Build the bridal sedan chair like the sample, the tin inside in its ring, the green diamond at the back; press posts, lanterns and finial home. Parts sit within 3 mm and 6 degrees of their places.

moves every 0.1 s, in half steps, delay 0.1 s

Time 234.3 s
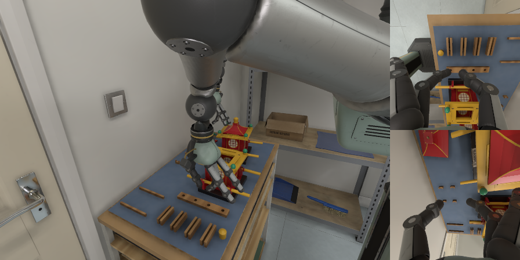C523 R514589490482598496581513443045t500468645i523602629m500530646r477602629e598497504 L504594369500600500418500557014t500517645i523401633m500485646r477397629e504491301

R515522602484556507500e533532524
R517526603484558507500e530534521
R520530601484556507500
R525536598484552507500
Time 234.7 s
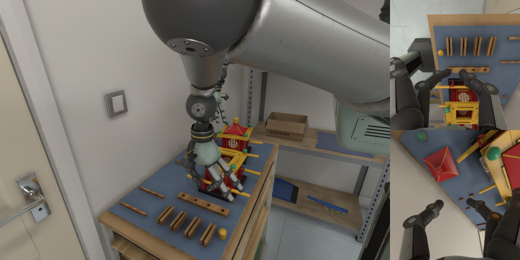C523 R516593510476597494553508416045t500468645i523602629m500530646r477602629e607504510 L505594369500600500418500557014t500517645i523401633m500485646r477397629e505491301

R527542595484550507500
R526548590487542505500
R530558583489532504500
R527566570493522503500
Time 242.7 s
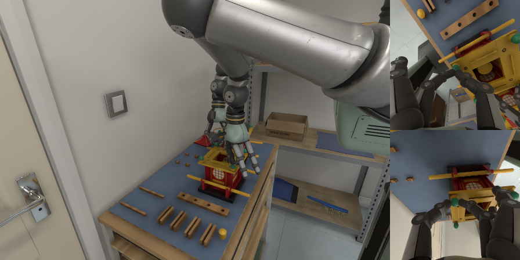C523 R520599445492595469588492452012t500484644i523577645m500514646r477578645e589507501 L532595401501600500457501590000t500508644i523407637m500494646r477404635e503486343

Rt500518492i500501500m500472486 Lt500495499i500496497
R500504498t500527485i500502500m500461474r500501499 L502506498r500499499
R500508498t500529484i500501500m500459472 L502510498
R502512498r500500499 L502514498t500495498
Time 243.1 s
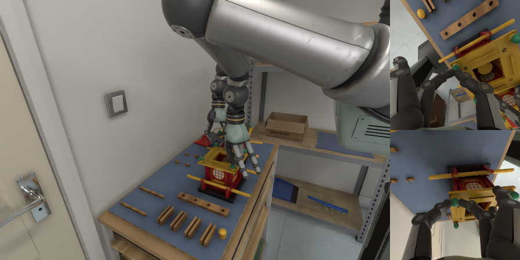C523 R520599445492595469587492452011t500485644i523579644m500513646r477578645e589507501 L532595401501600500457500590000t500508645i523405635m500494646r477402633e503486343

R502514498i500499501m500458472 L500516498
R502516498 L500518498
R503518497 L500520498
L500520498
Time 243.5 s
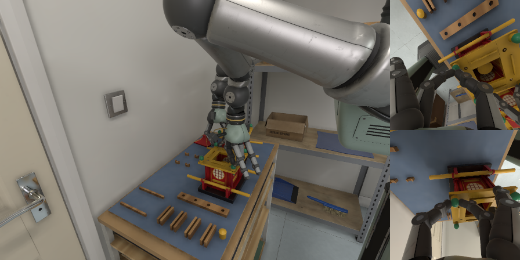C523 R520600445491595469587492452011t500485644i523579645m500514646r477578644e589508501 L532595401500600500457500590000t500508644i523402633m500493646r477404635e502486343

hold
hold
R502506498t500515494m500476489 L500506498t500496499m500507498r500496497
R502496498t500499500m500499500 L502496498t500501500i500497498m500501499
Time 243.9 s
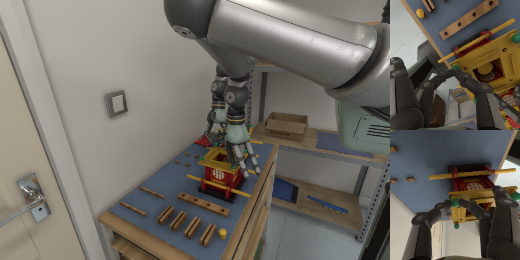C523 R520600445491595469587492452011t500485644i523578645m500514646r477578644e589508501 L532595401500600500457500590000t500508644i523402633m500493646r477404635e502486344

R503496497m500500501 L502494498t500507500i500496496m500494500r500496497
R503496497m500499500 Lt500509501i500496496m500492501r500496496
Rt500500499m500499499 Lm500493501
Rt500499500i500502499m500500499r500502499 Lr500497497
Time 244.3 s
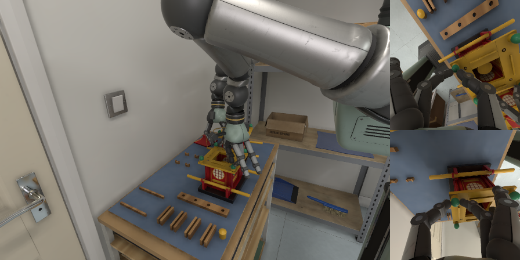C523 R520599445492595469587491452015t500483644i523578645m500516647r477578644e589507501 L532595401501600500457501590008t500514645i523399630m500488646r477400632e503486343

Rt500496500i500504498m500504499r500505498 Lt500502500r500497498
Rt500496500i500504498m500505499r500504498
Rt500496500m500503500 Lr500497497
Ri500509495m500502500r500509496 L502496498
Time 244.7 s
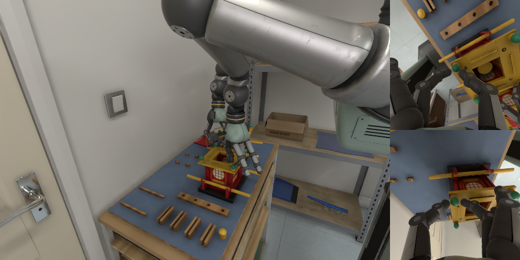C523 R520599445492595469587492452022t500480644i523582644m500519646r477582643e589507501 L532595401501600500457501590013t500516645i523398629m500485647r477399631e503486343

Rt500495501i500513492m500504501r500514492 L502484498
R502498498t500492501i500513492m500508501 L498468498
R502484498t500489501i500510492m500511501r500511492 L481450492
R501470494t500489500i500507494m500510500r500509493e501480496 L459438482e512464449
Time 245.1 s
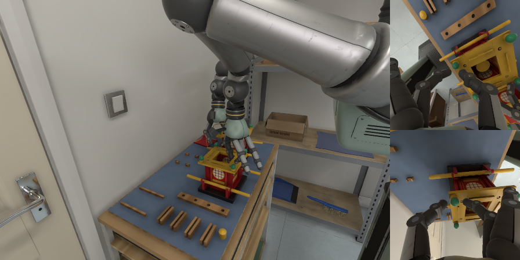C523 R520599445492595469587491452033t500474645i523595636m500525647r477594636e589507501 L531590400501600500458501591014t500516645i523398629m500485647r477398629e503484342

R501466467500502500500i500507494m500507500e492478490 L437442471
R502470437500504500500i500508493 L420452463
R500480412502514500500t500498500 L407462460
R498492395502528500500i500503497r500501499 L403472459500500502500
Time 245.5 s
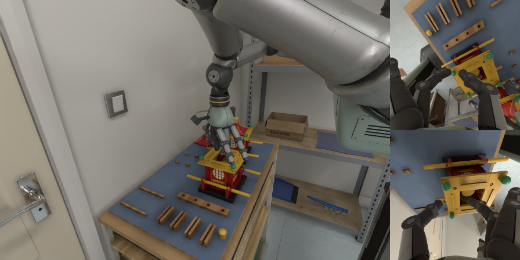C523 R520592436491595469586492450050t500465645i523601631m500533647r477602630e588503499 L516578394501600500458500591014t500516645i523398629m500485647r477398629e505478328

R501502387502538502500i500502498 L405480460
R501506387503544505500 L406486462
R503512390501546506500i500503497e441512437 L412496463e501504478
R503518390498546508500e439512424 L419504467
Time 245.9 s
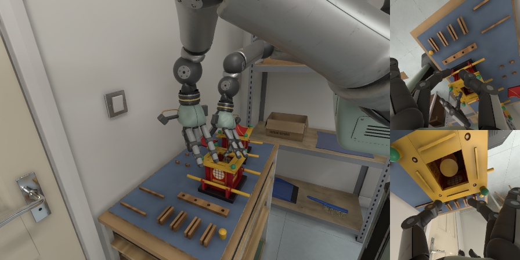C523 R519593412481595476568495427051t500465645i523601631m500533647r477602629e577506489 L494575386501600500458500591014t500516645i523398629m500485647r477398629e506479317

R502524392498546508500 L442512476
R502528394496546507500 L470518487
R501532396494546509500 L489514495
R503538398493546511500
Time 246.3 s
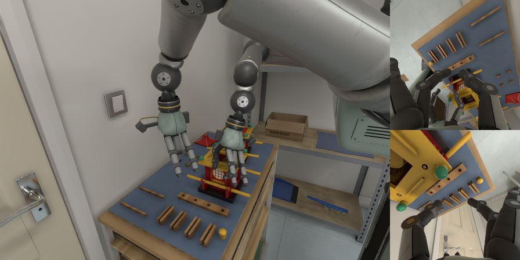C523 R519598388468593483539497408051t500465645i523601631m500533647r477602629e564509470 L483578381501600500458500591014t500516645i523398629m500485647r477398629e505481314

R504548402493544513500
R503556408491540512500
R501566424492528508500e486550409
R501570443495518505500e495562433
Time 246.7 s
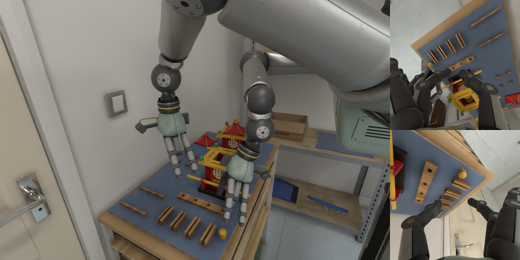C523 R518610367457590490509493401051t500465645i523601631m500533647r477602629e555519446 L483578381500600500457500591014t500516645i523398629m500485647r477398629e505481315

R501560469e504570466
R502542490e506552491
R504522501e504524499
R504506501e500502500
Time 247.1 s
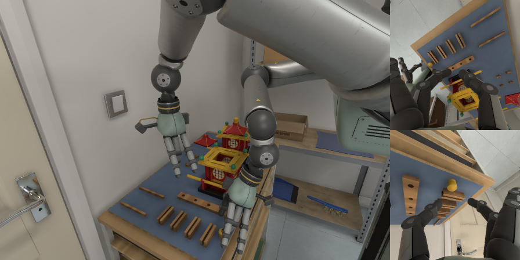C523 R518622361455589491504492400051t500465645i523601631m500533647r477602629e555531437 L483578381500600500457500590014t500516645i523398629m500485647r477398629e505481315

Re500500500
hold
R502500500t500501500i500502498m500499500
R502508502t500505500m500495500
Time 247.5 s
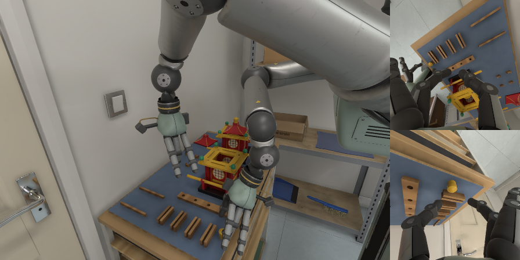C523 R518622361455589491504492400051t500465645i523601631m500533647r477602629e555532437 L483578381500600500457500591014t500516645i523398629m500485647r477398629e505481315

R503520503e505526503
R503530503t500505500m500495500e509544506
R503536503t500505500m500495500e513554507
R503534503t500505500m500495500e513546507
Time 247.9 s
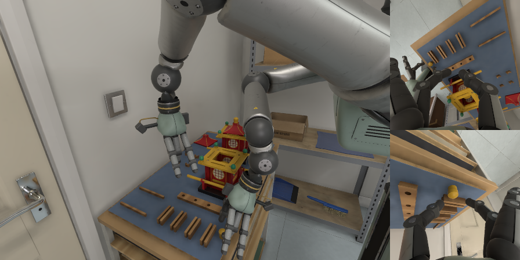C523 R518627361455589491504492400041t500470645i523600632m500528647r477602629e556537437 L483578381500600500457500590014t500516645i523398629m500485647r477398629e505481315

R504526501t500505500m500495500e510532502
R502514500t500505500m500495500e506518501
Rt500505500m500495500
Rt500505500m500495500
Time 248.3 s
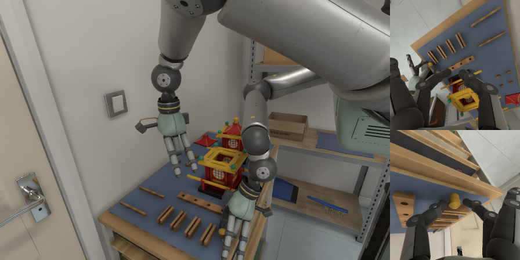C523 R518632361455589491504492400030t500475645i523600632m500522647r477602629e558545438 L483578381500600500457500591014t500516645i523398629m500485647r477398629e505481315

R504498501t500505500m500495500
Rt500505500m500495500
Rt500505500m500495500
Rt500504498i500502498m500492497r500499501
Rt500509496i500499500m500483493r500495504
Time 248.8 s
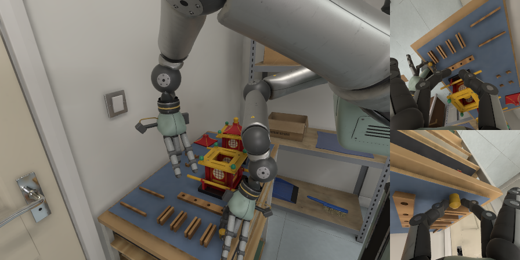C523 R518632361455589491504492400021t500480645i523600632m500518647r477602629e558545439 L483578381500600500457500591014t500516645i523398629m500485647r477398629e505481315

Rt500515493i500496503m500475488r500494505
Rt500515494i500494504m500477489r500494505
Rt500516494i500496503r500494505
Ri500498502m500477490r500493505
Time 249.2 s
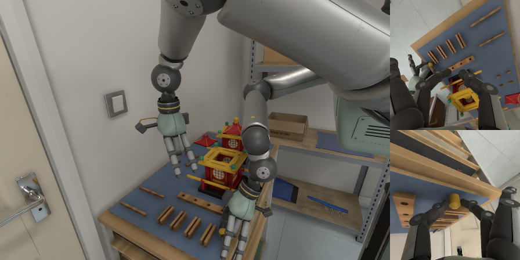C523 R518632361455589491504492400018t500481644i523593637m500516646r477597634e558545439 L483578381500600500457500591014t500516645i523398629m500485647r477398629e505481315

Rr500493505
Ri500500499r500493504
Ri500499500r500493504
R503498503i500497502r500493504
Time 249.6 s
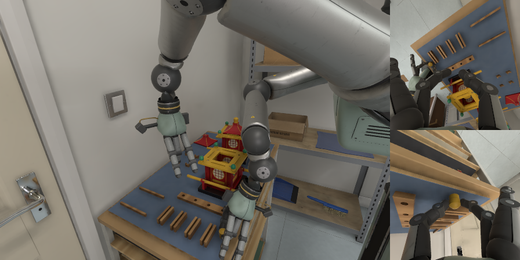C523 R518632361455589491504492400018t500481644i523590640m500516646r477590639e558545439 L483578381500600500457500591014t500516645i523398629m500485647r477398629e505481315

Ri500493504r500493504
Ri500494503r500493503
hold
Ri500497501r500497501
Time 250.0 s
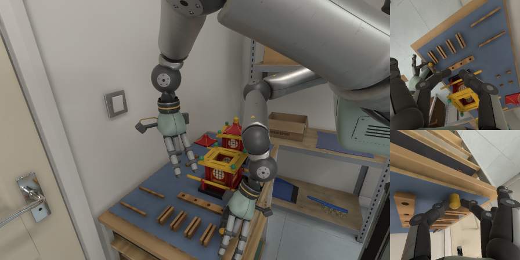C523 R519632362455589491504492400018t500481644i523583643m500516646r477581644e558545439 L483578381500600500457500591014t500516645i523398629m500485647r477398629e505481315

R502490500i500496502
R502476500
R501454504
R497430514
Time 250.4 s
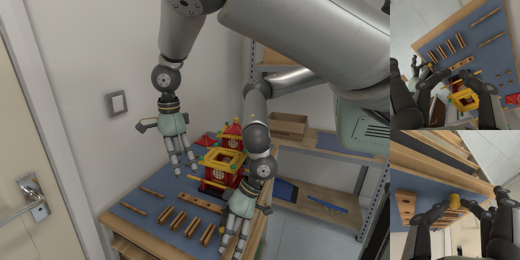C523 R519630361455589491504492400018t500481644i523579645m500516646r477578645e558544439 L483578381500600500457500591014t500516645i523398629m500485647r477398629e505481315

R492416527
R486412544e492434535
R480414561500502500500e494402546
R477422573500504500500e501402558
